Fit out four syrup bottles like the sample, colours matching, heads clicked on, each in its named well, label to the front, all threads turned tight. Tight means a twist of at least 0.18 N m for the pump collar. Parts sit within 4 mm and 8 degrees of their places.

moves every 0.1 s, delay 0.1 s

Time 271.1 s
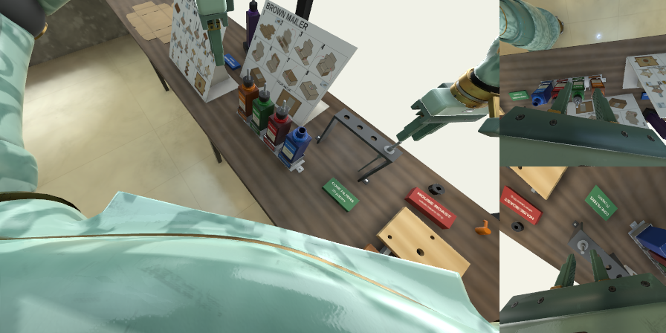C564 R598587313500600500400500495028e632534249 L480561352502600501471500596040e416524322

R500507500
R500514501500500501500
R500519500
R499520500
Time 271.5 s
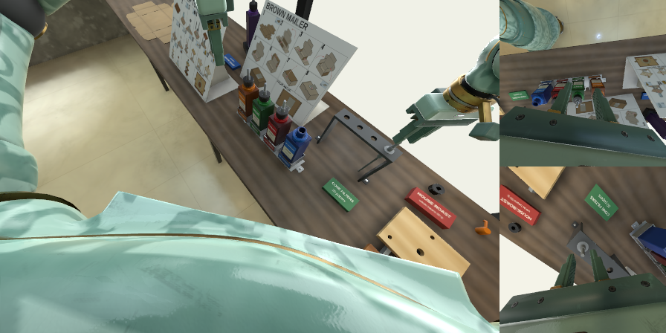C564 R599593313499600499400499496028e632536249 L480561352502600501471500596040e416524322

R499514499
R500507499
R500503500
hold
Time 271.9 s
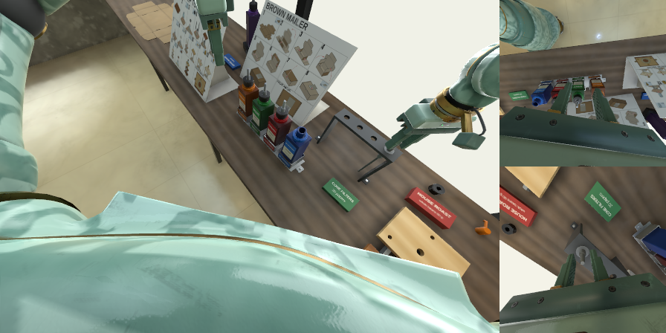C564 R598597313499600499400499496028e632538249 L480561352502600501471500596040e417524322

hold
R500499499500500500479
hold
hold
hold
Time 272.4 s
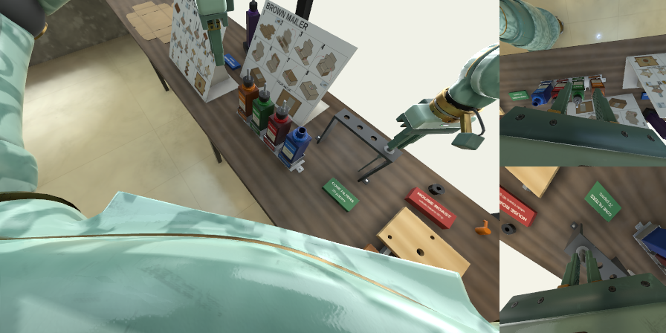C564 R598597313499600499400499496007e632538249 L480561352502600501471500596040e417524322

hold
hold
R500480499
R500460500
R499450500
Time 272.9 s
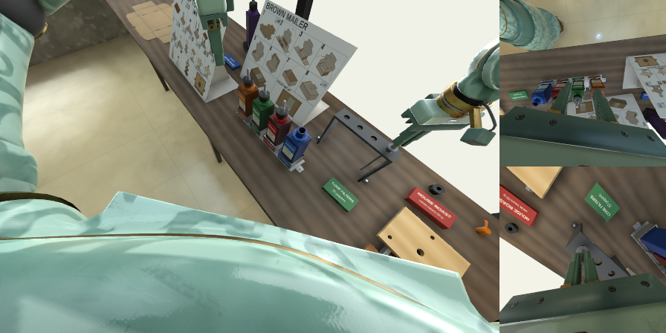C564 R598591313499600500400499496007e632536249 L480561352501600501471500596040e416524322

R499448499
R500447499
R500447500
R498447501500498500500
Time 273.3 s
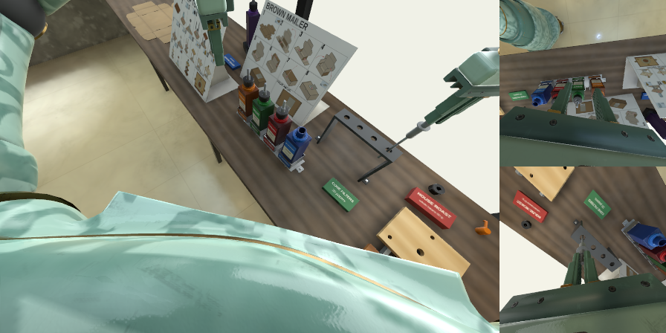C564 R599568313499600500400499496007e632527250 L480561352501600501471500596040e417524322

R495449501499496500500
R488458502499495499500
R479469504500493499500
R467480508500492500500
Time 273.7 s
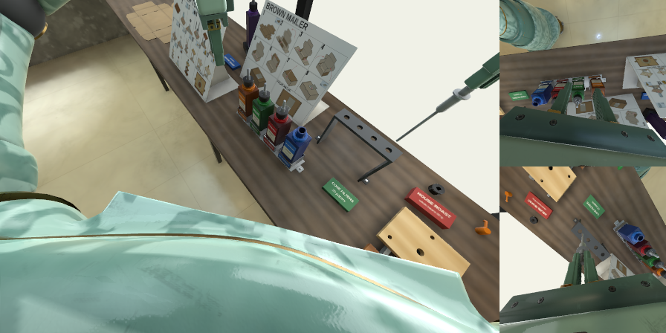C564 R593547314500600499401500487007e627513254 L480561352501600501471500596040e417524322

R457488510500491500500
R451495511500491500500e479492530
R448498512500491500500e477495531
R448500512500490501500e473496533
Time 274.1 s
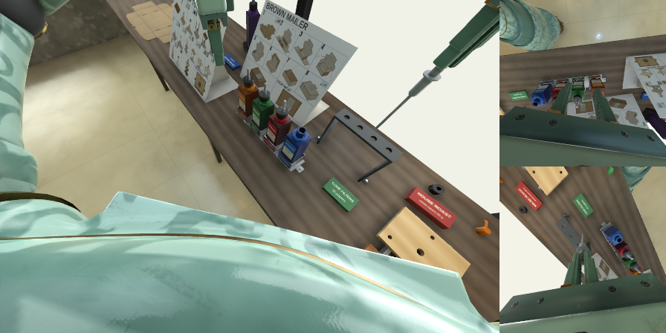C564 R575543318500600499403500476007e621509263 L480560352501600501471500596040e417524322

R448500512501490501500
R449501512501490500500
R450503512500490500500
R454509511500491501500
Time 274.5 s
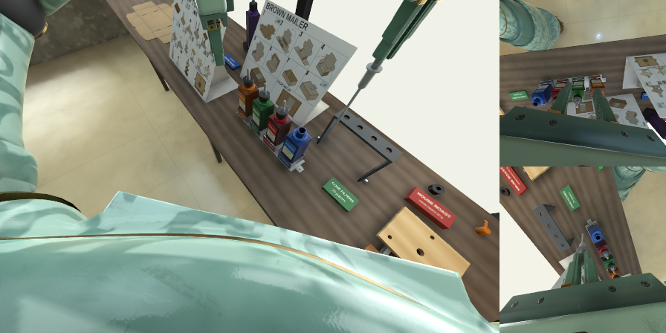C564 R553544324501600499408500461007e607506277 L480561352501600501471500596040e417524322

R462515509501493501500e475513523
R477519506501496501500
R488519503
R496511500
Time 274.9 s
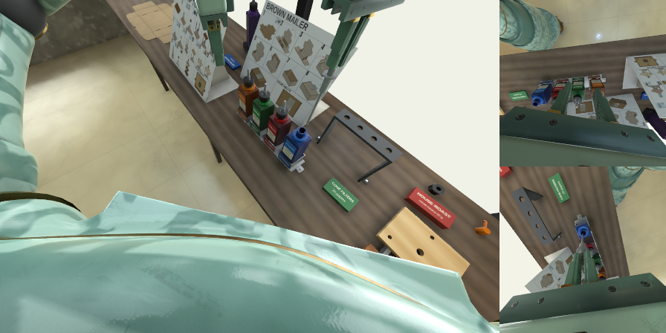C564 R538552327500600499412500453007e596512287 L480561352501600501471500596040e417524322

hold
hold
R500500500
R500501500
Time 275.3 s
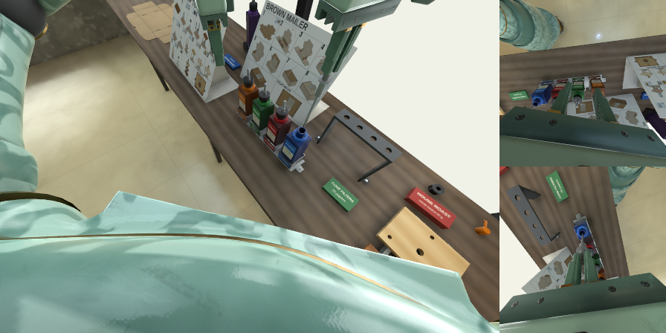C564 R538553327500600500412500453007e596512288 L480561352502600501471500596040e417524322

R500506500
R501512500
R501520499500500499500
R500528499
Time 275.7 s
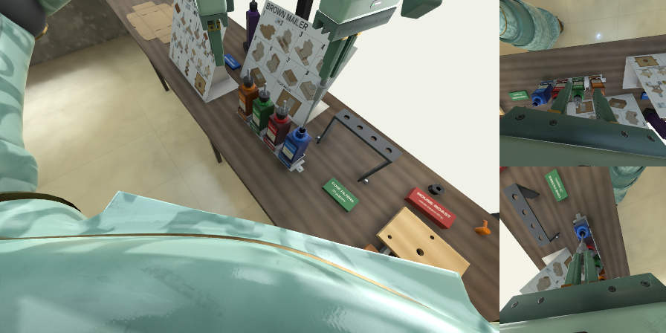C564 R538557328500600500412500453007e597515288 L480561352502600501471500596040e417524322

R500538500
R500544499
R500543499e504534502
R500538499
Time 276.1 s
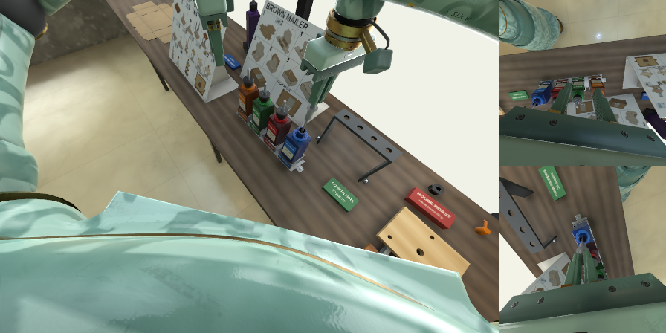C564 R538574327501600499412500453007e598525289 L480561352502600501471500596040e417524322

R500530499
R500520499
R500510499
hold
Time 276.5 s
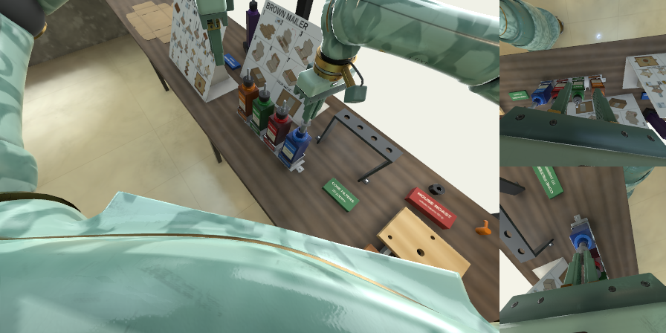C564 R538586327501600499412500453007e599535289 L480560352502600501471500596040e417524322

hold
R499499500
R499501500
R500509500
R500518499
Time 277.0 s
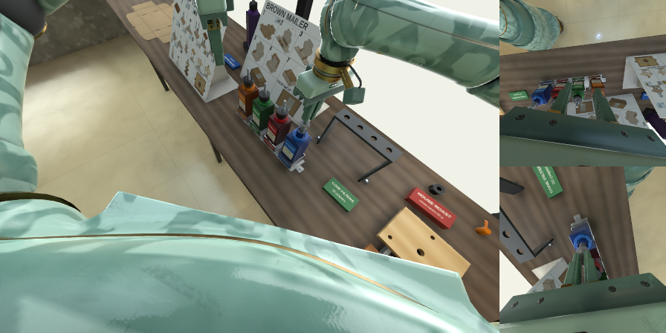C564 R538586327501600499412500453007e599536289 L480560352502600501471500596040e417524322

R499518499
R499512499
R499505500
R500501499500500500515
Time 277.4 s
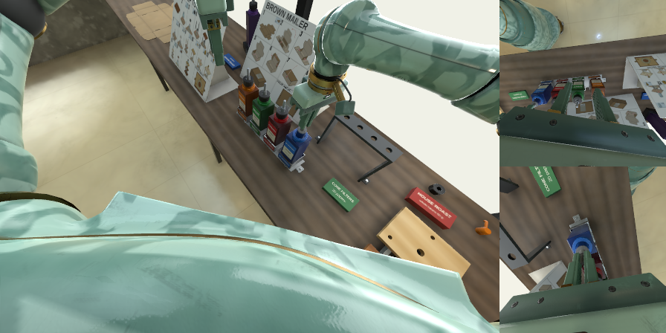C564 R538593327501600499412500453007e598541289 L480560352501600501471500596040e417524322

R500501499
hold
hold
R500496499
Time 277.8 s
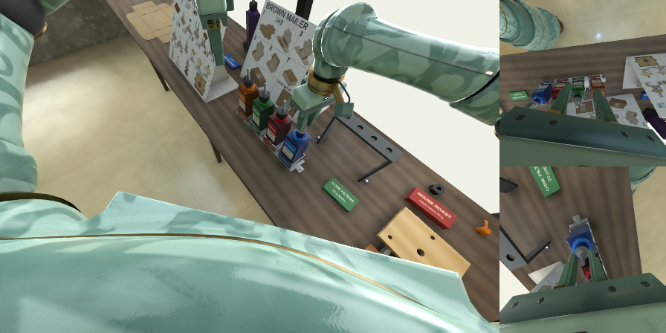C564 R538594327501600499412500453022e598541289 L480560352502600501471500596040e417524322

R502481499
R505465499
R515457496e512474493
R526458493
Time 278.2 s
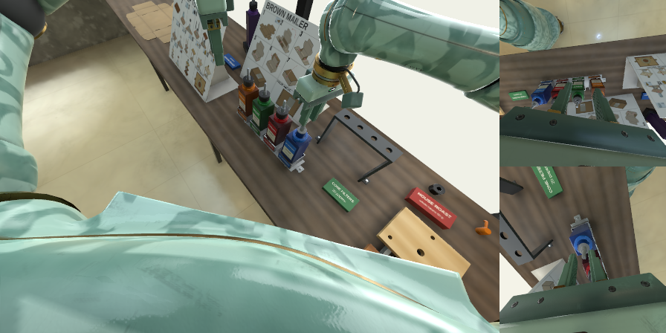C564 R539586327501600499412500453022e599535289 L480560352502600501471500596040e417524322

R538468490
R547478487
R551488486500496500500
R552496486500492500500
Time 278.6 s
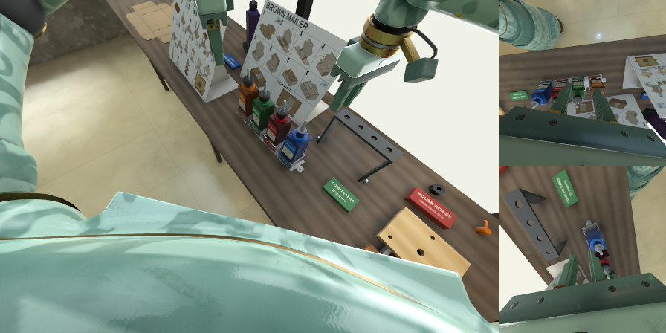C564 R554572323500600500412500453022e611526280 L480560352502600501471500596040e417524322

R553500486499486500500e529512466
R553502486499481499500e525515467
R554504486500477499500
R553505486500474499534
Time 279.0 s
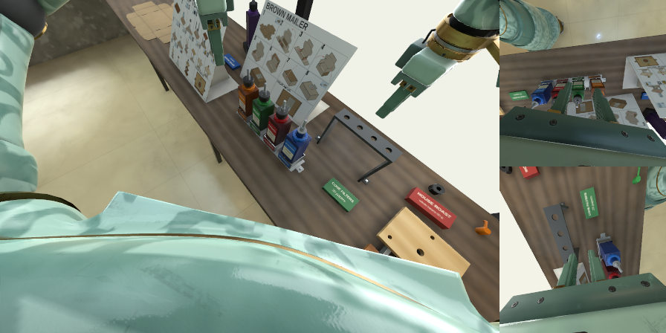C564 R577571318500600500423500436022e624531265 L480561352502600501471500596040e416524322

R553506486500473499500
R553508486499472499500
R553510486499471499500
R551511486500472500500
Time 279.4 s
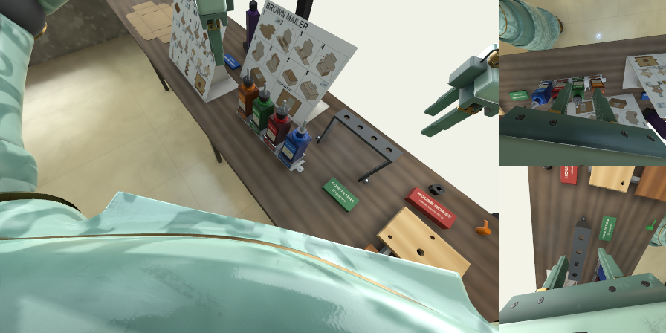C564 R601573312500600500455500411056e632536250 L480560352502600501471500596040e416524322

R551513486500472500500
R550516486500471499500
R549519487500471499500
R548522488500472499500
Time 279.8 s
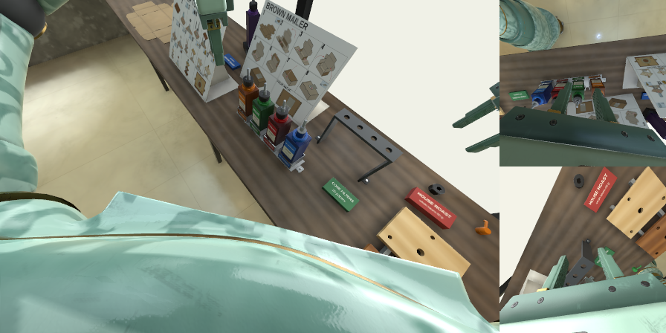C564 R623579306499600499497499400056e635541237 L480560352502600501471500596040e416524322

R545526488501472499500
R543530489501473500500
R539534490500481500500
R536538491500490499500
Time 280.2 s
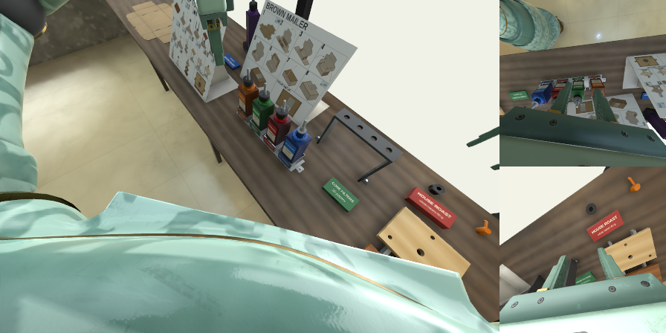C564 R646593301499600500542500409056e636545229 L480560352502600501471500596040e416524322

R531543492
R525546494501499499500
R519549496
R513550497
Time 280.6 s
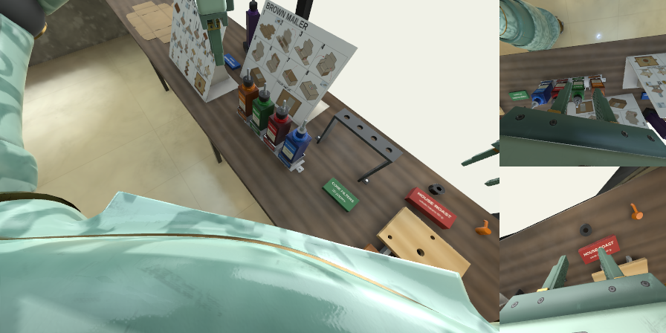C564 R659612297499600500547500412056e635552230 L480560352502600501471500596040e416524322

R507549498
R503544499
R501526500
R499509501
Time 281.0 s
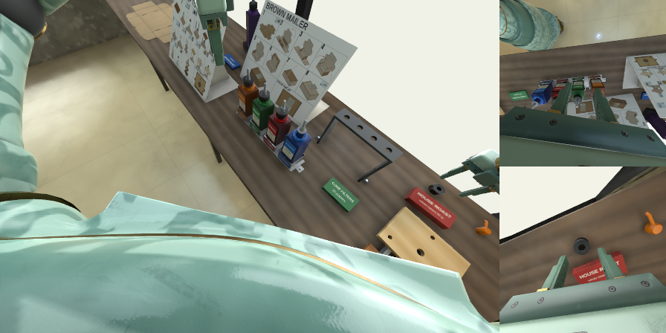C564 R662631296500600500547500412056e632559233 L480560352502600501471500596040e416524322

hold
hold
hold
hold
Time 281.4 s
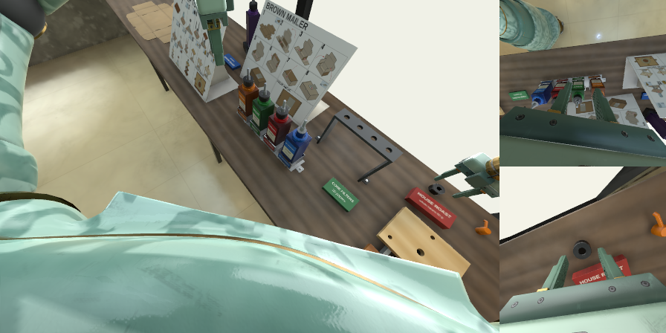C564 R662632297500600500547500412056e632559233 L480560352502600501471500596040e416524322

hold
R500499501
hold
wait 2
R499507499
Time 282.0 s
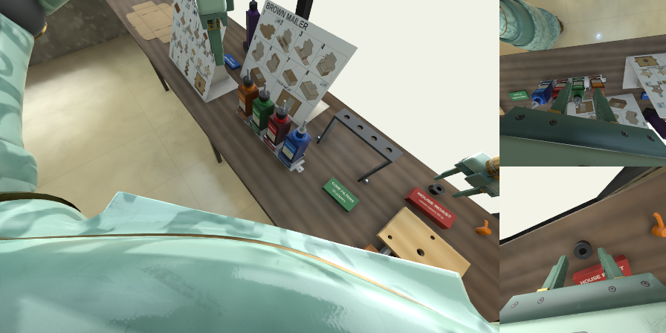C564 R662632297500600500547500412056e632559233 L480560352501600501471500596040e416524322

R499515499499500500500
R500518499
R500518500
R500513500
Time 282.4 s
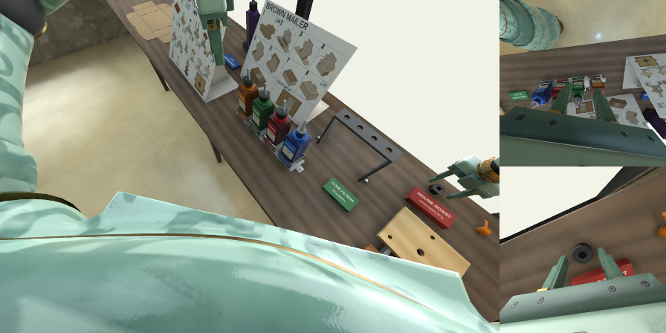C564 R662638297500600499547499412056e631562235 L480560352502600501471500596040e416524322

R500508500
hold
hold
hold
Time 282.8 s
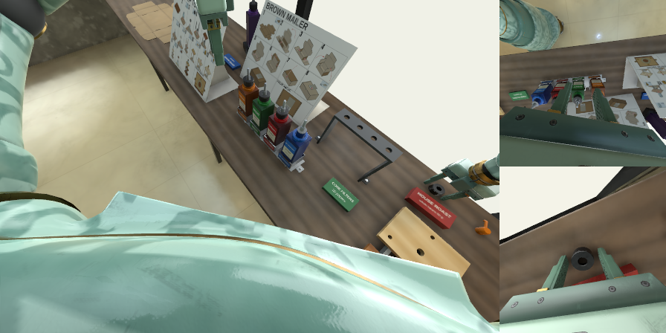C564 R663642297500600500547500412056e630564237 L480560352502600501471500596040e417524322

R499501499500500500478
hold
R500501499
hold
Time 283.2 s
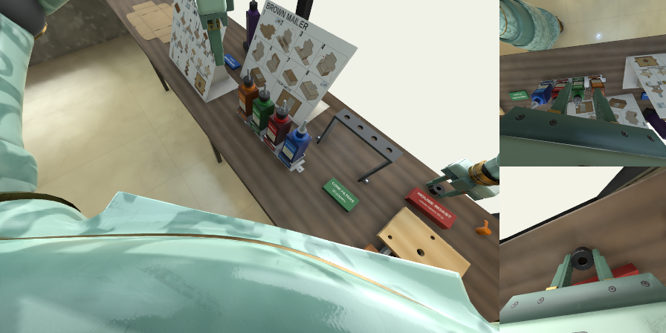C564 R662642297500600500547500412037e630564236 L480560352502600501471500596040e417524322

hold
R500501499500500500495
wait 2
R499482500500491500500
R496462500500481500500
R493451501500476500500
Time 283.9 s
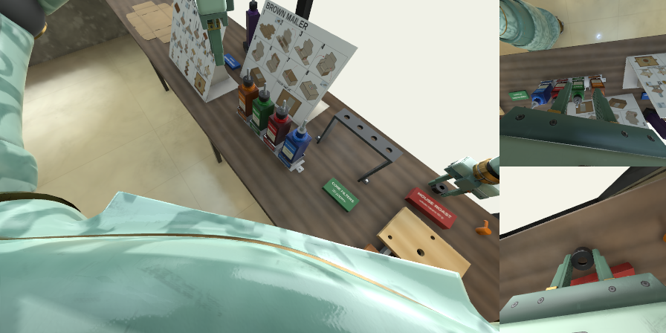C564 R662636297500600500555500417037e630563235 L480560352501600501471500596040e416524322

R488449502500473501500
R483451505499471501500
R478453506499470500500
R472456507500470500500
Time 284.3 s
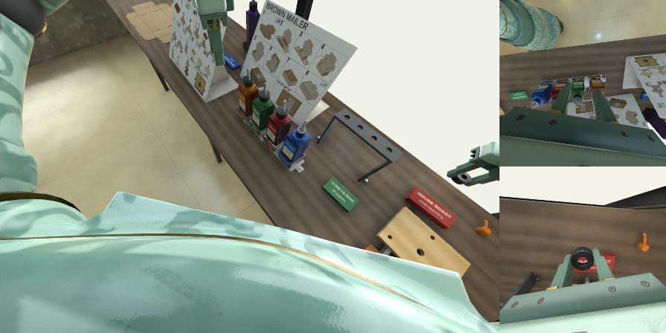C564 R656615298500600500584499446037e634554230 L480560352501600501471500596040e416524322

R467459508500470501500
R463464509500470501500
R460468510500471501500
R456472511499471501500
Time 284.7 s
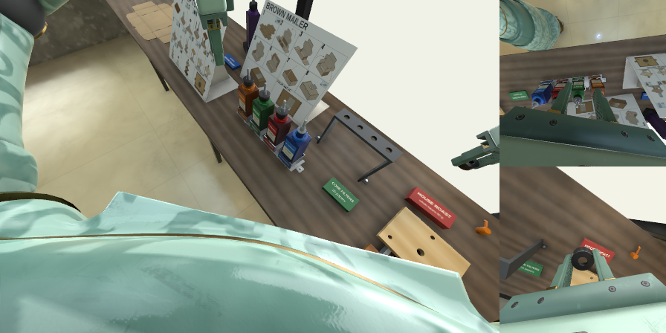C564 R641599302500600500599500489037e635549230 L480560352501600501471500596040e417524322

R454476511499470500500
R453480512500471500500
R451483512500471501500
R451486512500471501500
